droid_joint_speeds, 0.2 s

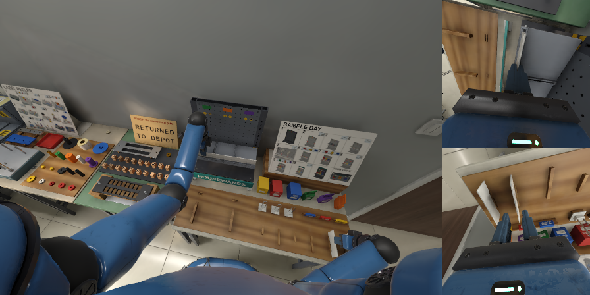R joints 62 -6 103 12 -88 -54, 289 -504 91, 26 -3 -97, 13 99 0, 26. L joints -8 33 75 1 -107 -89, 620 137 226, 1 -3 -100, 99 -13 1, 2. Torso joints 793. Base. Camera 107 6 925, 62 5 -78, 8 -100 0

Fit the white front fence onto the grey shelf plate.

[-0.02, 0.01, -0.01, -0.01, 0.00, 0.01, 0.72, 0.02, 0.06, -0.11, 0.03, 0.04, -0.02, 1.00, 0.000, 0.000, 0.000, 0.00]
